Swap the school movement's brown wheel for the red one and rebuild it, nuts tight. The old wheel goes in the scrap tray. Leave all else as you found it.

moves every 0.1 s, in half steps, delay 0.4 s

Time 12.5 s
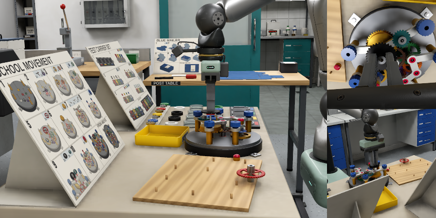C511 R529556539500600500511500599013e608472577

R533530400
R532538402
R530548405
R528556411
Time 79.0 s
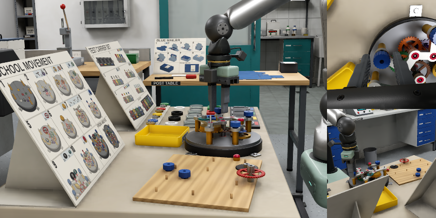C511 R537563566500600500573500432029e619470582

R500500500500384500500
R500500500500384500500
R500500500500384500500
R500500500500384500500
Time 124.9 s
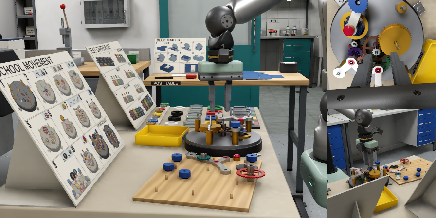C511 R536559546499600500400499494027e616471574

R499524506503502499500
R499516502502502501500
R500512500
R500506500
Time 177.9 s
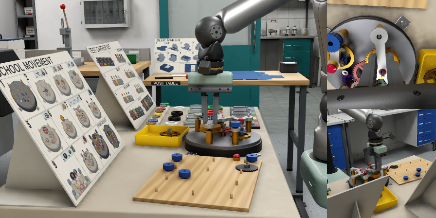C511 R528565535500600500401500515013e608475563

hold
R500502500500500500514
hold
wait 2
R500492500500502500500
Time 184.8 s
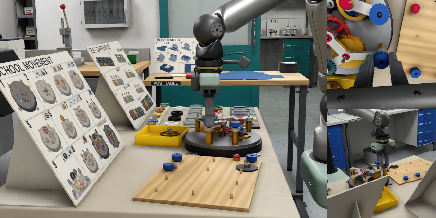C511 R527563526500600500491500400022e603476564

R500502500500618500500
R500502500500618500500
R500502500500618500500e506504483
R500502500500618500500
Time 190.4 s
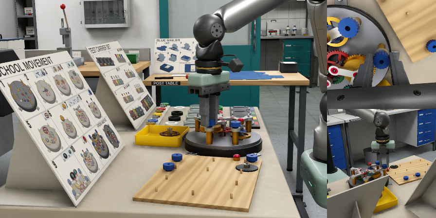C511 R527564526500600500423500436024e604476563

R500500500500618500500e508502484
R500500500500618500500
R500500500500618500500
R500500500500618500500
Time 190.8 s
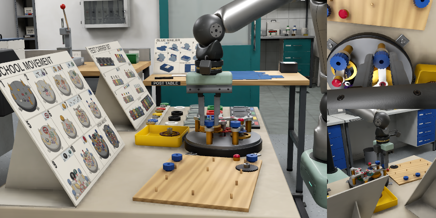C511 R527564526500600500402500521024e606476560

R500500500500616500500e508504480
R500500500500616500500
R500500500500618500500
R500498500500618500500
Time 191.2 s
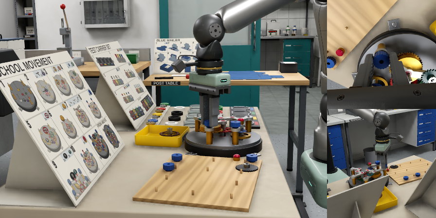C511 R527564526500600500456500590024e607477557

R500498500500618500500e510508471
R500498500500616500500
R500498500500616500500
R499498502500618500500
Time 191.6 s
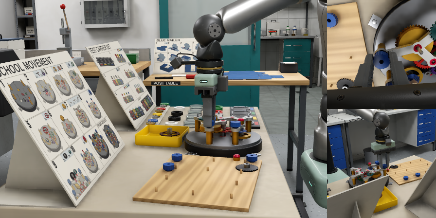C511 R527564525500600500542500591024e609477553

R499498502500618500500e511516461
R500498500500618500500
R500498500500600500510
R500498500501516498500
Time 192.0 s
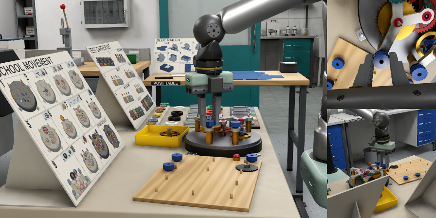C511 R527564525500600500597500523024e611479547

R500500500501428498500
R499502502500390500500
R502500501500384500500
R500500500500382500500e492488529
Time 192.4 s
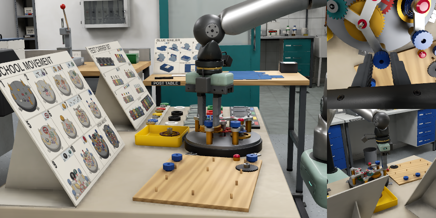C511 R527564525500600500586500449026e614483539

R500500500500382500500
R501500498500384500500
R500500500500384500500
R500500500500382500500
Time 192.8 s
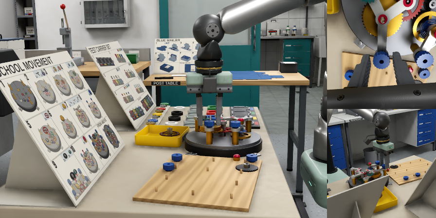C511 R527564526500600500600500497034e611480546

R500500500500382500500e494496517
R500500500500384500500
R500500500500382500500
R499498502500384500500
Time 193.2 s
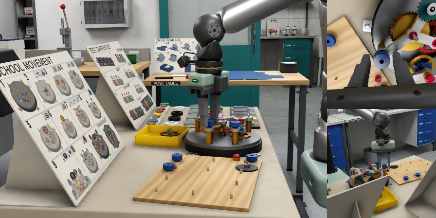C511 R527564525500600500565500576034e609478552

R500500500500384500500
R500500500500382500500
R500500500500382500500e496500507
R500500500500384500500
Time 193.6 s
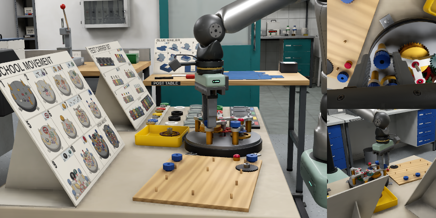C511 R527564525500600500469500595034e607477556

R500500500500384500500
R499500502500382500500
R501500498500382500500
R500500500500384500500
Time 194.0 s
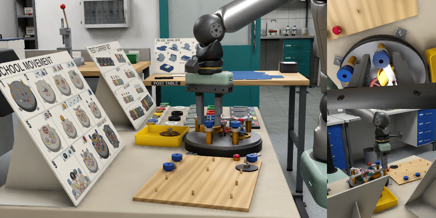C511 R527564526500600500406500535034e606476559

R500500500500384500500
R500500500500382500500
R500500500500390500500e498500504
R500500500500432500500
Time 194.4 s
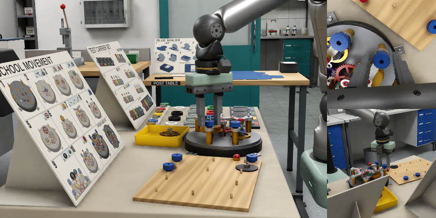C511 R527564526500600500409500459034e604476562

hold
hold
R500500500500500500500
hold
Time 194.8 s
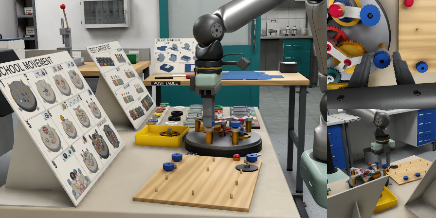C511 R527564526500600500484500401034e603476564

R500500500500508500466
R500500500500550500500
R500500500500594500500
R500500500500614500500
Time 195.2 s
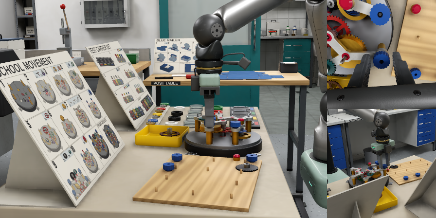C511 R527564526500600500494500400034e603476564

R500500500500618500500
R500500500500618500500
R500500500500618500500e508500484
R500500500500618500500
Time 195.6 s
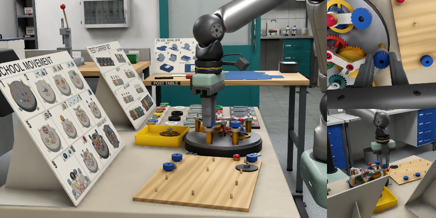C511 R527564526500600500448500414022e604476563

R500500500500616500500
R500500500500616500500
R500500500500618500500
R500500500500618500500e509504482
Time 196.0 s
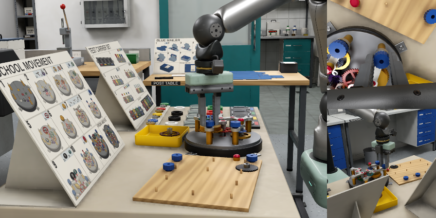C511 R527564526500600500401500488022e605476561

R500500500500618500500
R500500500500618500500
R500500500500618500500
R500498500500616500500
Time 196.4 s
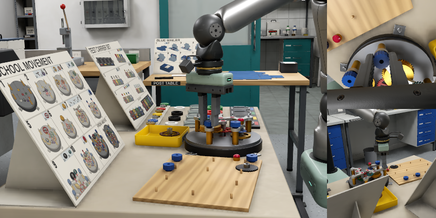C511 R527564526500600500428500570022e606476559

R500498500500616500500e508506475
R500498500500618500500
R500498500500618500500
R500498500500618500500
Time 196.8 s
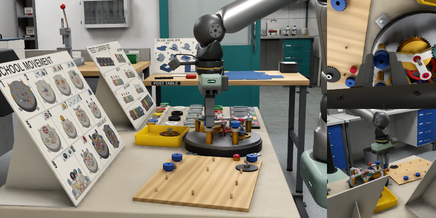C511 R527564525500600500510500599022e608477555

R500498500500616500500e509512469
R500498500500618500500
R500498500500618500500
R500498500500618500500e512516459
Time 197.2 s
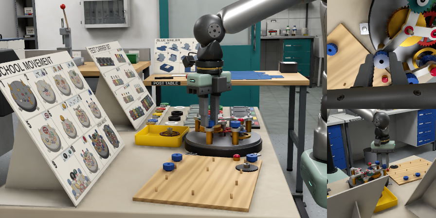C511 R527564525500600500584500554022e610478550

R500498500500600500512
R500498500500516500500
R499500502500428500500
R499502502500390500500
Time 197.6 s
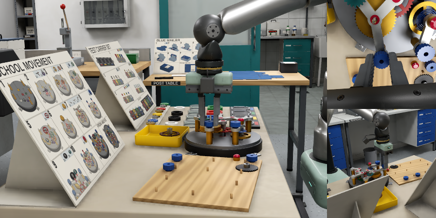C511 R527564525500600500598500478022e612481543

R500500500500384500500
R500500500500382500500e490490529
R500500500500382500500
R501500498500384500500
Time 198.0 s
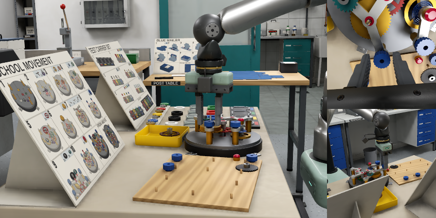C511 R527564526500600500597500475034e613481542

R500498500500384500500
R502500501500382500500
R500500500500382500500
R500500500500384500500e494498512
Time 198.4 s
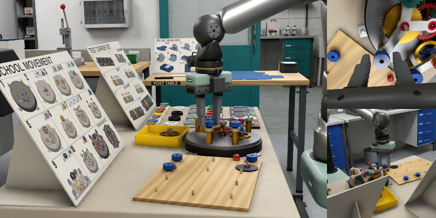C511 R527564525500600500580500560034e610479549

R500500500500384500500
R500500500500382500500
R499500502500382500500
R500500500500384500500
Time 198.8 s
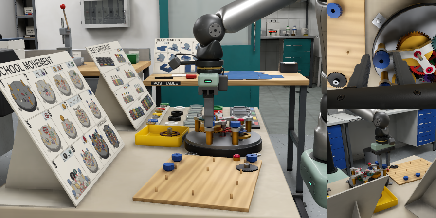C511 R527564526500600500503500600034e608477555

R500500500500384500500
R500500500500382500500e496498507
R500500500500382500500
R501500498500384500500
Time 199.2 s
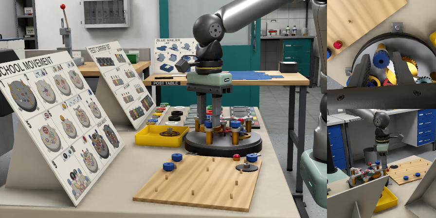C511 R527564526500600500424500564034e606476558

R500500500500384500500
R500500500499382502500
R500500500499382502500
R500500500500384500500
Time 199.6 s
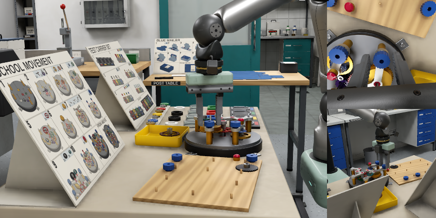C511 R527564525500600500400500491034e605476560

R500500500500398500466e496500503
R500500500500476500500
R500500500500560500500
R500500500500598500500
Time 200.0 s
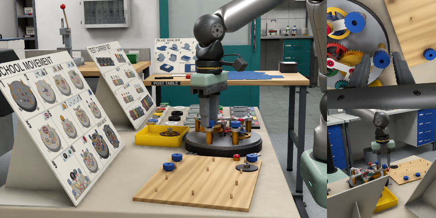C511 R527564526500600500454500411034e604476564

R500500500500606500500
R500500500500606500500
R500500500500604500500
R500500500500604500500e507502486
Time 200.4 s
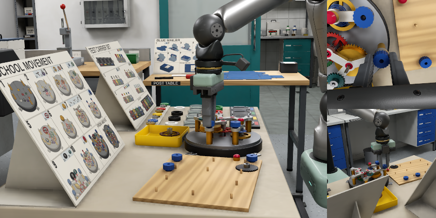C511 R527564526500600500454500411024e604476564

R500500500500606500500
R500500500500604500500
R500500500500604500500
R500500500500604500500
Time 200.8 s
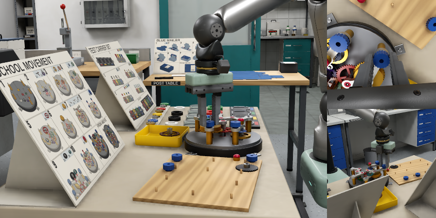C511 R527564526500600500404500472024e604476562

R498500499500604500500e506504483
R498500499500604500500
R498498499500598500500
R498498499500560500500
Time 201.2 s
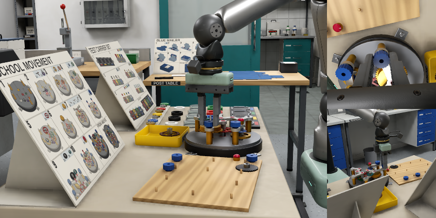C511 R527564526500600500409500540024e606476560

R498498499500520500500
hold
hold
R498498499500538500500
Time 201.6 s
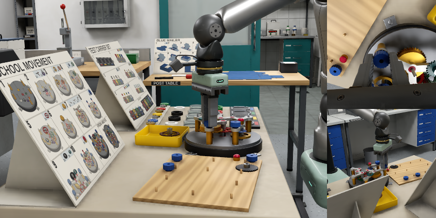C511 R527564526500600500468500595024e607477557

R498498499500578500500
R498498499500590500500e508504484
R497498501500590500500
R497498501500590500500
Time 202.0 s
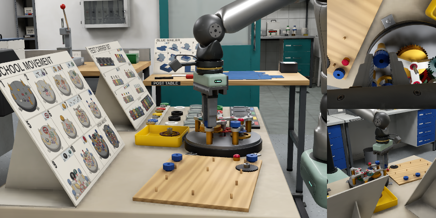C511 R527564526500600500472500596024e607477556

R497498501500590500500
R499498502502592501500e509504478
R499498502502592501500
R500498500500592500500
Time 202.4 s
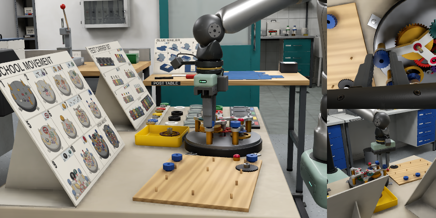C511 R527564525501600500543500591024e608478553

R500500500500592500500
R500500500500592500500e510510471
R500500500500592500500
R500500500500592500500
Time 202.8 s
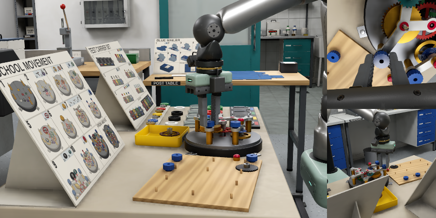C511 R527564526500600500591500542023e610478549

R500500500500476500500
R500500500
hold
hold
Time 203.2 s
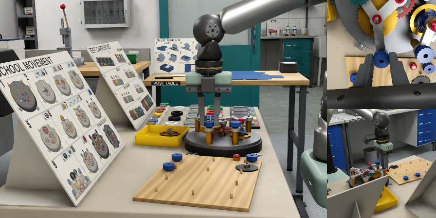C511 R527564526500600500597500475024e612480544

hold
R500500500500540500500e505508482
R500500500500580500500
R500500500500596500500
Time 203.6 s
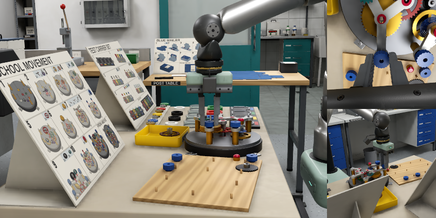C511 R527564525500600500600500494022e612480545

R499500502500596500500
R500500500501594498500
R500500500500586500511e510522458
R500500500502556501500
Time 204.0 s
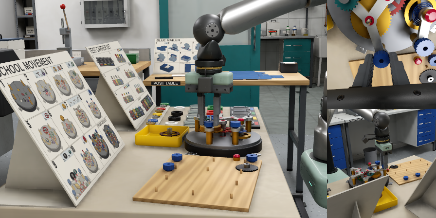C511 R527564525500600500594500466024e613481542

hold
hold
hold
hold
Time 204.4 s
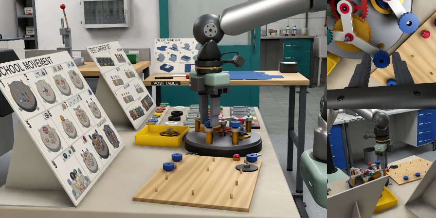C511 R527563526500600499546499411034e615485535

R500486500500494500500
R498474499500482500500
R495474493500446500500
R488480485500412500500
R480486474500400500500
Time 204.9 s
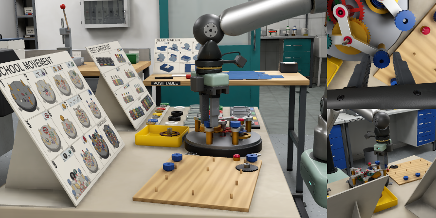C511 R527564526500600500543500410034e615486533

R472494463500398500500
R465500455500396500500
R460504450498396499500
R458510445498396499500e453526483
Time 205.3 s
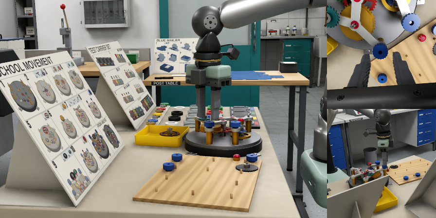C511 R526558524500600500574500433034e613483538

R456516441499398502500
R456522441499396502500
R457526444500396500500
R459530448498396499500
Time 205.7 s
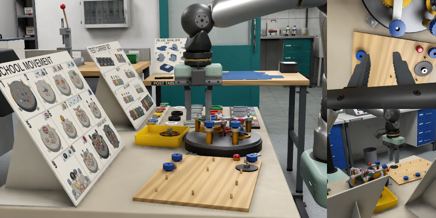C511 R518558514500600500600500506034e604485538

R464534452498396499500
R468538461499398502500e460536491
R476540468499400502500e469530491
R485538481499412502500
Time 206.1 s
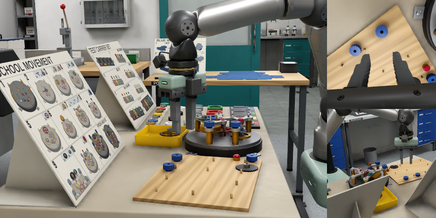C511 R509562501500600500566500575034e592493534

R491532491500430500500
R497518496500460500500
hold
hold
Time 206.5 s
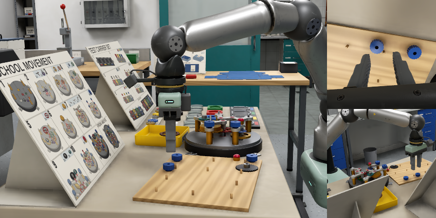C511 R502571492500600500493500600034e583501532

R500500500500500500500
hold
R500502500
R500512500
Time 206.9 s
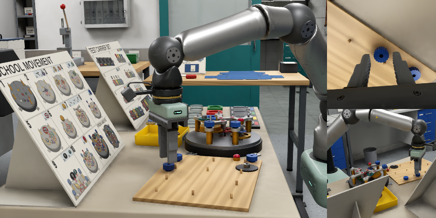C511 R501575491500600500460500592034e580502533

R503522499
R501522498
R500516500
R500510500
R500506500
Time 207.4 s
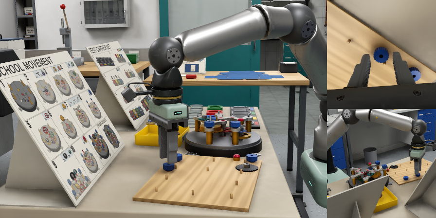C511 R501575491500600500460500592034e580502532

hold
hold
R500498500500500500466
hold
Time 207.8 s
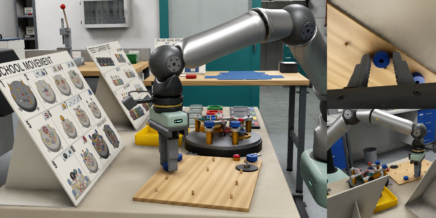C511 R501580491500600500460500592034e580503532

R500500500
hold
hold
hold
